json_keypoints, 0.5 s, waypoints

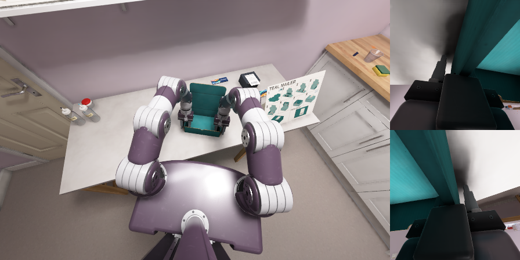R 442 -90 22, -35 0 -94, -2 -100 0, 40. L 446 138 22, -35 1 -94, -1 -100 -1, 40. Base. Camera 2 9 843, 46 7 -88, 14 -99 0
{"right": {"points": [483.7, -90.2, 134.6, 442.5, -59.8, 21.9, 441.6, -119.9, 22.1]}, "left": {"points": [487.8, 137.1, 134.4, 446.3, 107.8, 21.7, 446.6, 168.0, 22.0]}, "base": [0.0, 0.0, 0.000]}

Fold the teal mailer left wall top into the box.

{"right": {"points": [481.3, -95.0, 157.2, 448.4, -64.0, 42.1, 447.1, -124.1, 42.0]}, "left": {"points": [490.2, 138.3, 156.9, 455.6, 109.3, 41.8, 457.0, 169.4, 41.9]}, "base": [0.0, 0.1, 0.000]}
